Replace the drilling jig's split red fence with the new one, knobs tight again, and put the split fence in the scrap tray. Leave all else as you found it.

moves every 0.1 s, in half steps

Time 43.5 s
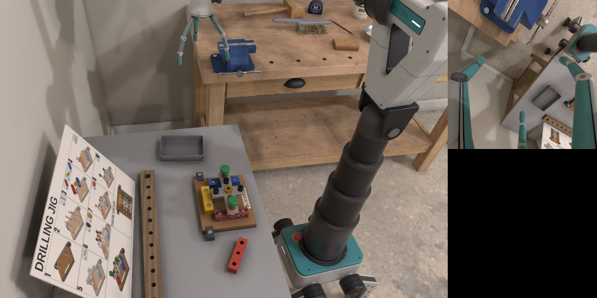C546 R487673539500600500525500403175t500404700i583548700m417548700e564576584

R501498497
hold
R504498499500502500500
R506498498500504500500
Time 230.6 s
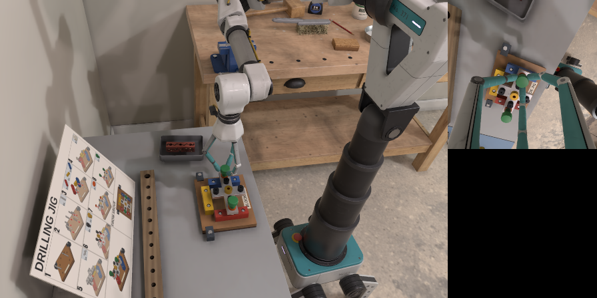C546 R510708437501600500600499493023t500482698i516508699m485509699e512615526

R502496499500642500500
R502496499500644500500
R502498499502644499500
R502498499502642499500e516534505
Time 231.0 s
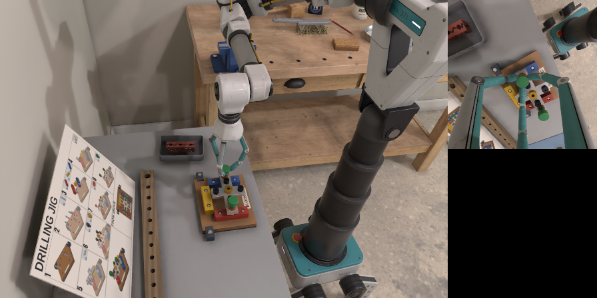C546 R510708437500600499557499418023t500482698i516509699m485509699e515622528

R504498499500642500500
R504498499500642500500t500514496i479491492m520486492
R502498499500642500500
R502498499500642500500
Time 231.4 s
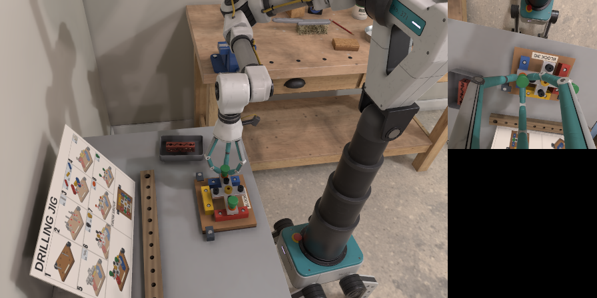C546 R510708437500600499474499404023t500482698i516509699m485509699e519629528

R504498499500642500500e521536500
R502498499502642499500
R501498497502640499500t500513496i479492493m519486492
R501498497500630500500
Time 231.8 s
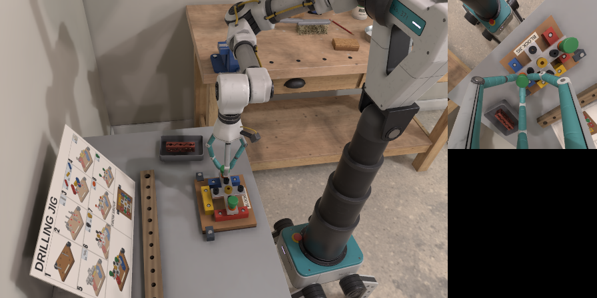C546 R510708437500600500409500458023t500482699i516509699m485509699e522636527

R502498499501616502500
R504498499501608502500e522530497
R502498499500606500500
R502496499500604500500
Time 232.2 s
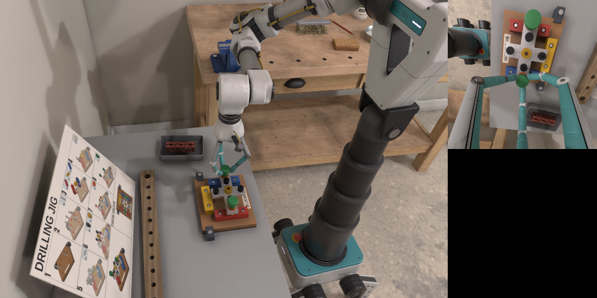C546 R510708437500600500404500527023t500482699i516509699m485509699e527643526

R502498499500604500500t500516495i477491491m520485491
R501498497501604502500t500518493i474490489m522482489
R501498497501600502500t500520493i471489488m524480488e522530491
R501496497500570500500i470490488m523480488
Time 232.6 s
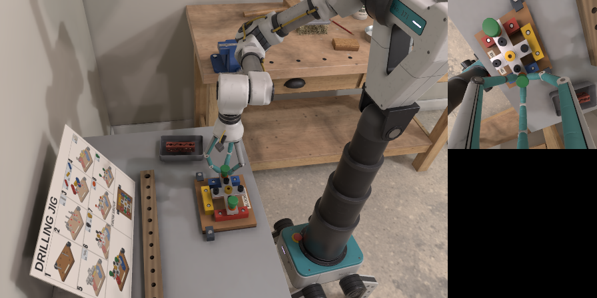C546 R510708437500600500438500579023t500482698i517508699m486510699e532649524

Rt500521493i468489487m525478487
Rt500522492i466490486m524477487
R502498499500496500500i466491486m523476487
hold
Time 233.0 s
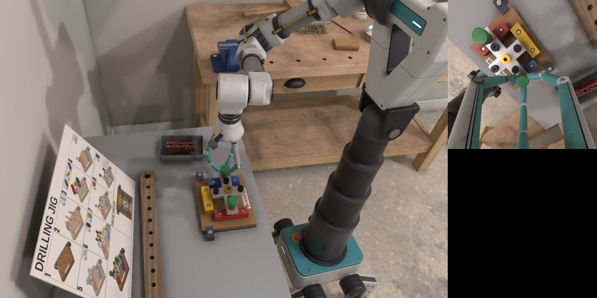C546 R510708437500600500450500586023t500482698i517507699m487511699e532650524

hold
Ri465492486m523475487
hold
Rt500514495i478493492m516485492
Rt500503499i495499499m504496499
